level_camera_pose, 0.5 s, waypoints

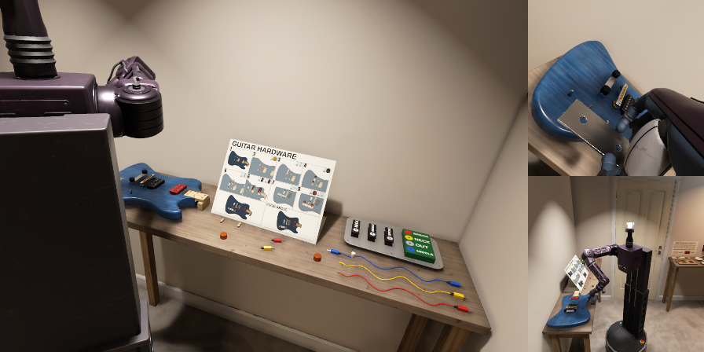R -524 495 921, 0 100 0, 30 0 95, 17, tips 14 19 91, 14 58 92, 5 38 53, -8 36 47, -18 35 43. Base. Camera 657, 3 44 90, 100 -7 0
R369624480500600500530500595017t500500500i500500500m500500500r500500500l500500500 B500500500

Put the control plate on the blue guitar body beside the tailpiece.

R368625501500600500530500595002t500507497i501492497
